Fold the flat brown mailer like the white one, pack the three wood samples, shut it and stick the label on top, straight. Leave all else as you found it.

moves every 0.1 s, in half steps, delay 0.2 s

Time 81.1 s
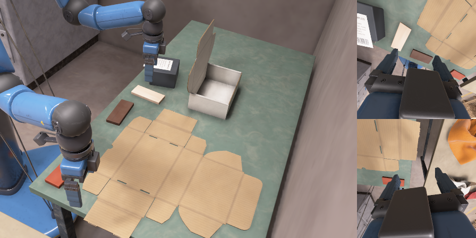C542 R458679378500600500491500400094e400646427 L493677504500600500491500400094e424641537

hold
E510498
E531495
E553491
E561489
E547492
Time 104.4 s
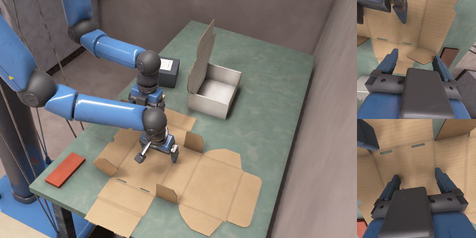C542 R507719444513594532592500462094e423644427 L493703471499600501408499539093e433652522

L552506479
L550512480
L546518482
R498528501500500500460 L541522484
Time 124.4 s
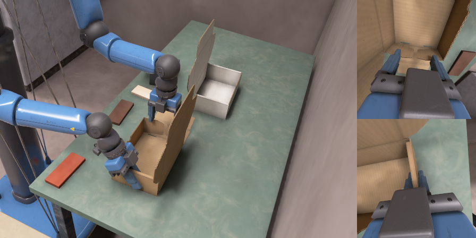C542 R492716409552583479465499407014e384652428 L508702465501600500407501538080e444649513

L495484532501458502460
L495494541500450500460
L494496543500446500460
L494496543501446502460
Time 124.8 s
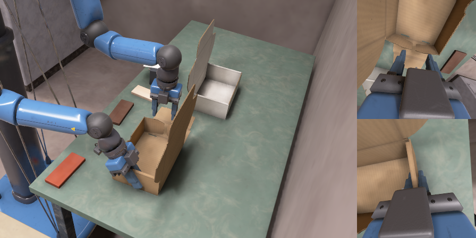C542 R492716409552583480464500407013e384652428 L507696470500600500402500518048e443649515

L495496543501448502500
L496502545500448500500
L499506546499446498500
L503512551499446498500
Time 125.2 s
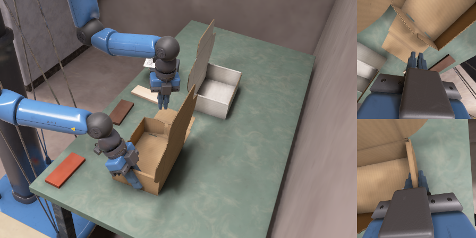C542 R492716409552583480464500407013e384652428 L506695479500600499403500477001e439651520

L509518555497448497500
L511526556496448495500
L514528557496448495500
L515528559496448495500
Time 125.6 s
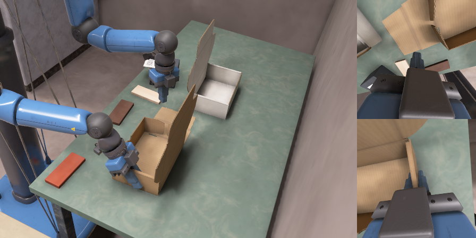C542 R492716409552583480464500407013e384652428 L506697491502600498420500440000e433652524

L514530557496450495500
L517534547499458496500
L519540538500470500500
L522544523501484502500
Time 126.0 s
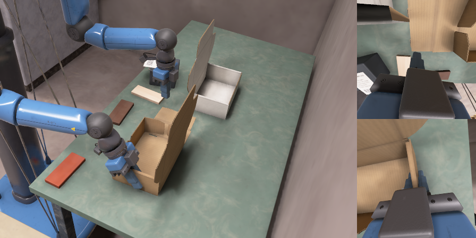C542 R492716409552583480464500407013e384652428 L509703504507600496449500414000e428652527

L520544513501494504500
L516534507504498505500
L512522504
L506510500
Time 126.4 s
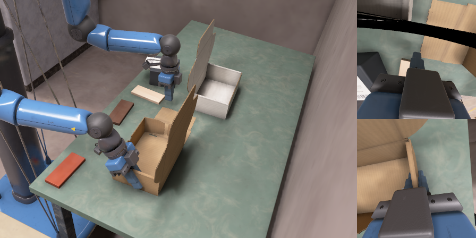C542 R492716409552583480464500407013e384652428 L512712510506600497463499407000e431652527

hold
hold
hold
L502502499
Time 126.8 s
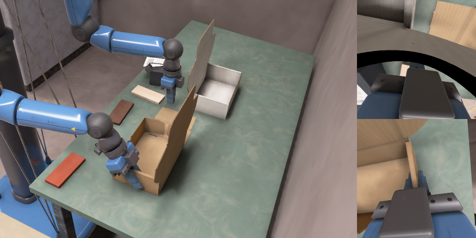C542 R492716409552583480464500407013e384652428 L514715510505600498463500407000e433652527

hold
L504508499501504502500
L506520498501514504500
L507526495502516506500
L501524493503508507500
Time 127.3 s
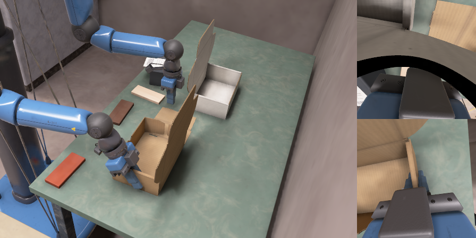C542 R492716409552583480464500407013e384652428 L514716510504600498461500408000e433652526

L497518488502502506500
L496508484
L497502486496500495500
L497496493489500483500
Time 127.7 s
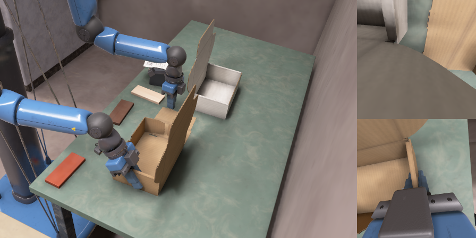C542 R492716409552583480464500407013e384652428 L514721509500600500455500410000e437651526

L497490493481500473500
L499488492473500470500
L498490490465498477500
L497492488461498488500
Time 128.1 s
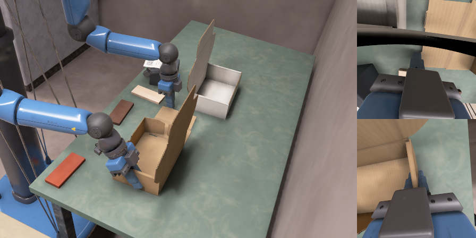C542 R492716409552583480464500407013e384652428 L514719508515598490456498410000e429652527

L497492486457498500500
L495492487456498509500
L494488481459496512500
L492488473466488507500
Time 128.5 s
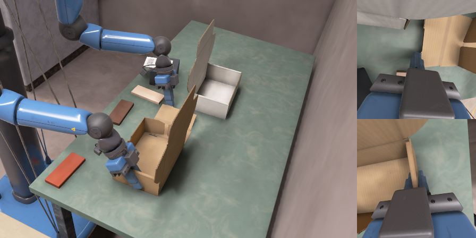C542 R492716409552583480464500407013e384652428 L514717507522590463457475413000e422652528

L492484464473484502500
L495480455478486498500
L506476450485490495510
L519466451491494493500
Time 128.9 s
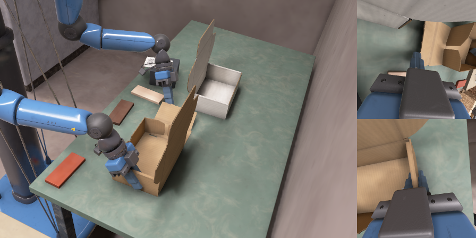C542 R492716408552583480464500407013e384652428 L513713502524580445467454418000e421652528

L526462451493496492520
L529460448494496491500
L527460444494494491540
L521462438494492490500
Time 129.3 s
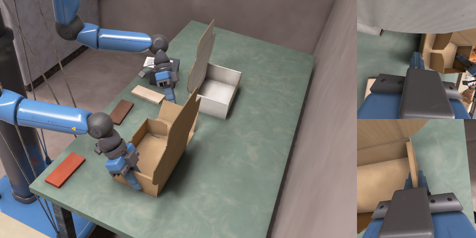C542 R492716408550583477460499408013e384652428 L516706492531575442468451419005e419652528

L509468436496494491528
L495476433
L487488436497498499500
L485500439
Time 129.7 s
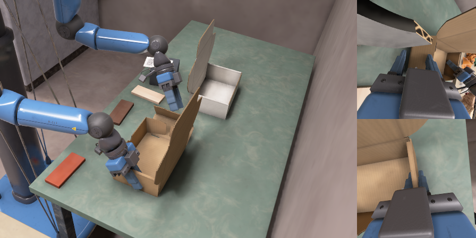C542 R492716408551583479462500407013e384652428 L519698479538572441468451419055e419652529

L482510445
L483516453
L486520458502500499500
L484530459
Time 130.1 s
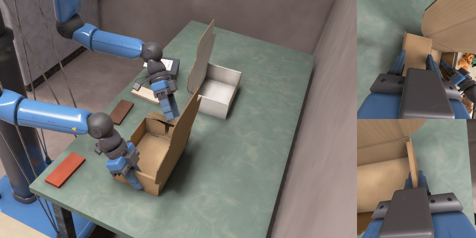C542 R492716408551583479463500407013e384652428 L515698467539571441469450419056e419652530

L485542463508502499496
L488556470523502497500
L490564476531504496485
L492570480535504497500
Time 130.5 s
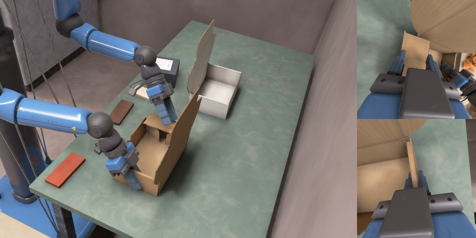C542 R492716408551583479462499408013e385652428 L514698462545573448467459415055e419652531

L493576481533504498496
R507506495501500502500 L509506494499500503500
L510504498
L511508496488502507504
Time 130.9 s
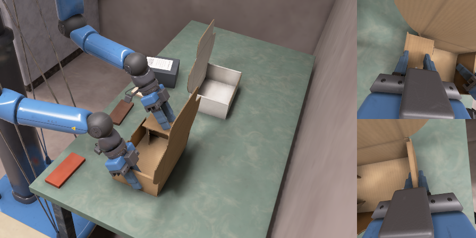C542 R492716408551583478462499408013e385652428 L513699461554578468464487407040e422652530

hold
hold
hold
L498508501
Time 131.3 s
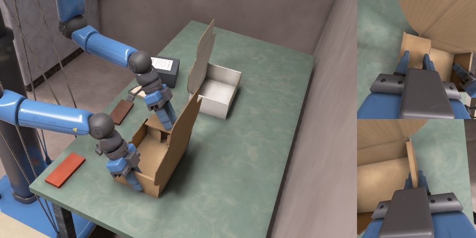C542 R493716407550584478461499408013e385652428 L515699460551578462465479409038e421652531

L498508501501500502500
L501508502504500500507
L501506504511502500500
L506504509520504496500
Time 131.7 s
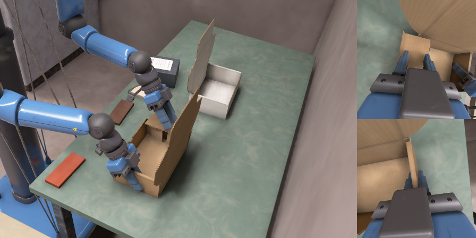C542 R493716407550584478461499408013e385652428 L515699460551577462465479409047e421652531

L511504513532504494500
L514504518530504494528
L516508524519502499500
L513512523501502504519
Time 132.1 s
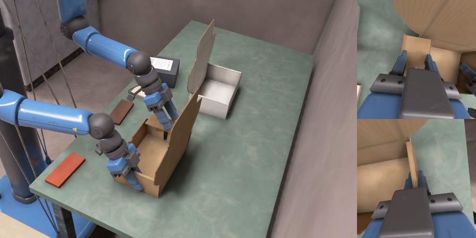C542 R493716407550584478461499408013e385652428 L516698461553581474461495408056e424652529

L511516517484500509500
L508522514473498513500
L507524512467498515500
L504522505465498516487
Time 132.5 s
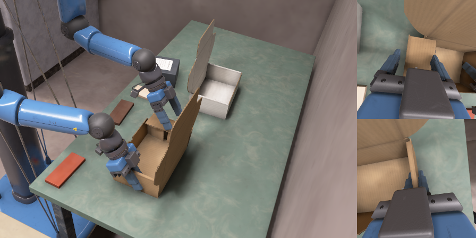C542 R493716407550584478461499408013e385652428 L517699465549581467460487409082e424652529

L501520497469498514500
L497514486475498512474
L492508475482500509500
L488508470488500507500
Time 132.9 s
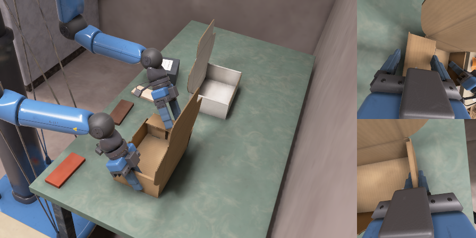C542 R493716408550584478461499408013e385652428 L517702464540575447464459416080e422652530

L487510467493500505500
L490508474495500504500
L497502488
hold
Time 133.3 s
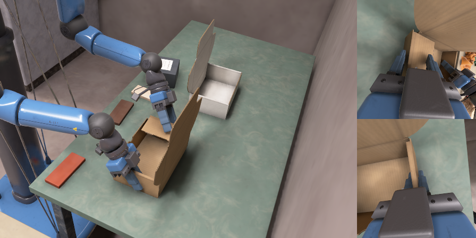C542 R493716407550584478461499408013e385652428 L515703458537571440466450420056e422652529

hold
L500504500507500497495
L500510500515500494484
L499516498524500490500
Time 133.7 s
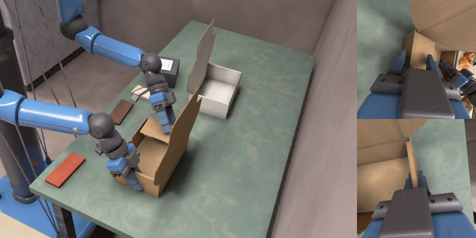C542 R493716407550584478461499408013e385652428 L514703457536571440466450420056e423652529

L501520497533500485500
L503522501536500483500
L503524501535500486495
L503528501532500487500
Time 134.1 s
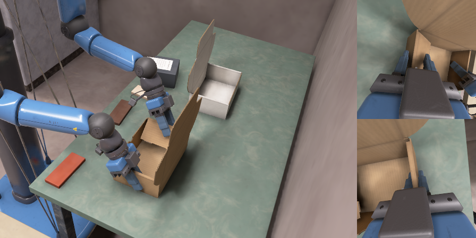C542 R493716408550584478461499408013e385652428 L514706458544578456462471412041e423652529

L502532499524500490500
L501532502517500493500
L501534502512500497500
L501534502508500499500
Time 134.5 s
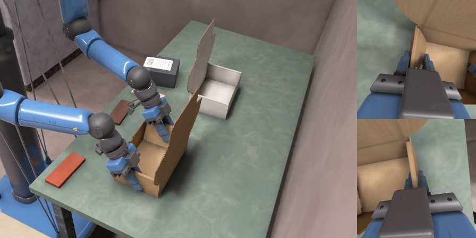C542 R493716408550584478461499408013e385652428 L514711457551582472461493408037e426652527

L501528502506500498490
L503516507504500499489
L505508513504500499480
L507504517505500496500
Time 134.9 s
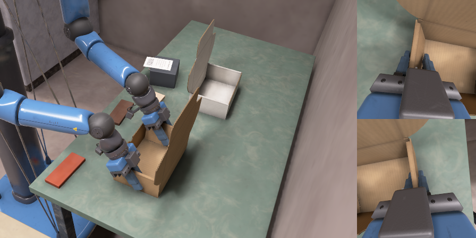C542 R493716408550584478461499408013e385652428 L515715458552582477460499408037e427652526

L507500519509502494490
L506500515509502494490
L506502509507502495490
L505504507505502496490
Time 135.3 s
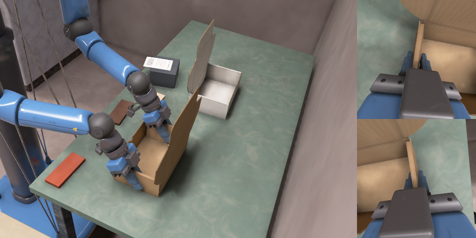C542 R493716408550584479462500408013e385652428 L515715460552583478461500408022e427652526

L504504505505500496490
L504504505505500496490
L504504505505500496491
L503504503505500496492
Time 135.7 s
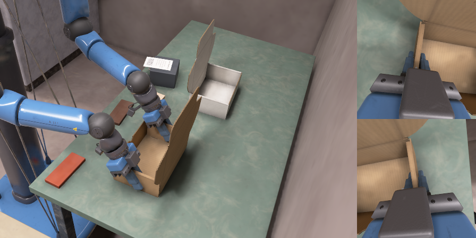C542 R493716408550584479462500408013e385652428 L515715461552583479461501408017e427652526

L503504503505500496492
hold
hold
hold
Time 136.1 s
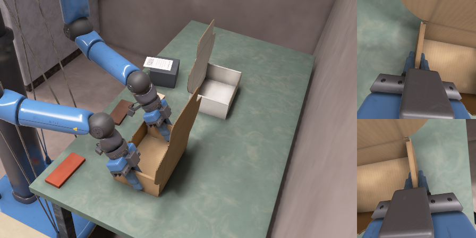C542 R493716408550584479462500408013e385652428 L515715461552583479461501408015e427652526

hold
hold
hold
hold
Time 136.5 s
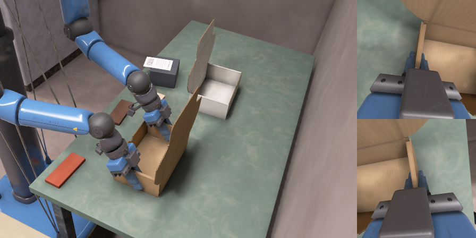C542 R493716408550584479462500408013e385652428 L516715461552583479461501408014e427652526

L502510499503502497507
L501516497
L501522497
L501528497
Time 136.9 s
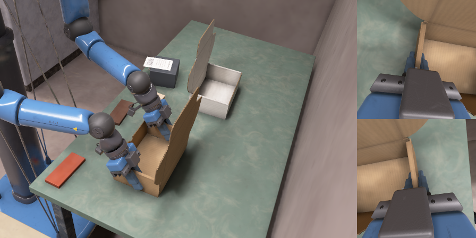C542 R493716408550584479462500408013e385652428 L516715461552583480461502408013e427652526

L501532497
L499536498
L499536498501500497500
hold
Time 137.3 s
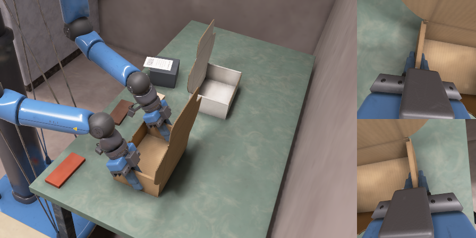C542 R493716408550584479461499408013e386652428 L516716461553583479461502408014e428652526

hold
R504504500499500496500 L501520497499500496490
R507502502495500493519 L501508497497500497518
R507502501 L501506497497500497500
hold
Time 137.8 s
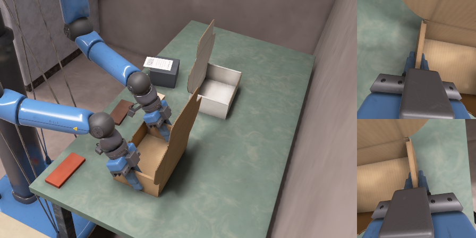C542 R493716408550584478461499408013e386652428 L516716461552583479460502408014e428652526

L500504496
hold
hold
R502504499
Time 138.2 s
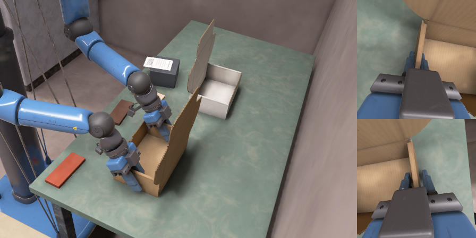C542 R493715408551583478462499408032e385652428 L515715461551583479461501408021e427652526

R498494501 L498496501
R494480502 L493482505
R487454505 L486456508
R478432509501500497500 L478432511497500499500
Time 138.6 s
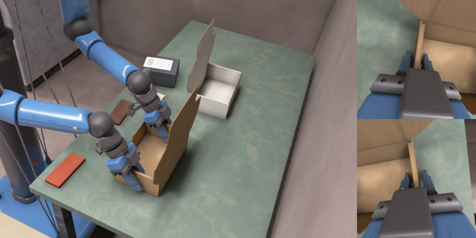C542 R493715408552583478462499408032e384652428 L515715461552583478460501408032e427652526

R471424509 L475424512
R470426510500496500540 L472426516498504501540
R466446511500480504540 L464446523503518503540
R457470511497464510540 L457468532508534503540
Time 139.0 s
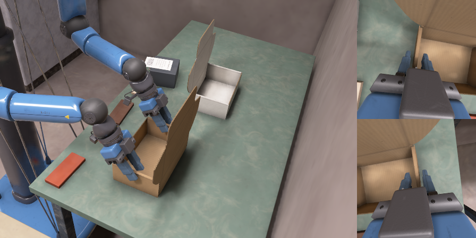C542 R489702410553582478462500408032e378652428 L511702463552582477460500408032e422652531

R449484512496454512540 L451484539510546504540
R442494512496448512532 L446496543511550506540
R436502513496448512500 L443504542511552506500
R434506513494448513500 L443508540512554504500
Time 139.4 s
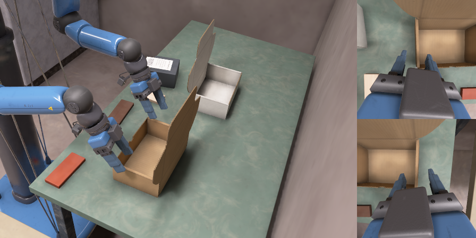C542 R479693413552585489485496401068e370651430 L502694469544585470440503420059e414651537

R434510511494448513500 L445512541512552504500
R432514512496446512500 L447514540513552506500
R432516512496446512500 L449516540513552506500
R429516511494448513500 L449518540513552506500
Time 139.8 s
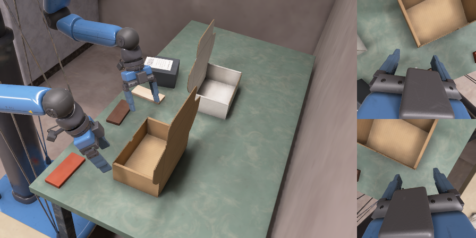C542 R465694415545589506525494403085e362649435 L489695479527589463414506450084e404649540

R428518509494448513500 L451518539512552504500
R427520512494446513500 L451518539512552504500
R429518511494446513500 L453518538513552506500
R430516508494450513500 L456516537513552506500
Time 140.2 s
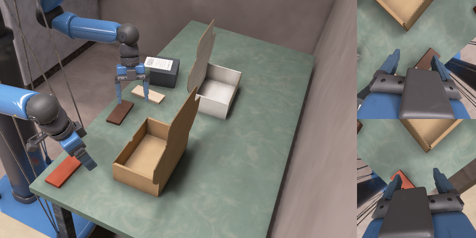C542 R449698418531593518562495421085e358647440 L478699487509593465401505488084e399648539

R442514506496458510500 L465510531510544504500
R457512506497466510500 L475506525508532503500
R477506503498482505500 L487504511505516502500
L495502504503506501500
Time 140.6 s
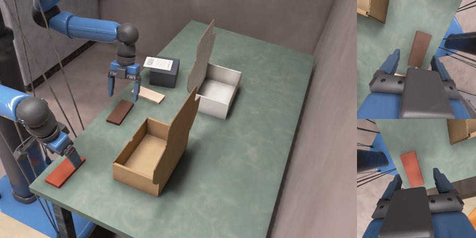C542 R434701420516596523586498450085e355646444 L468702495494596472403501525084e397647538

L500500500
hold
R500500500
hold
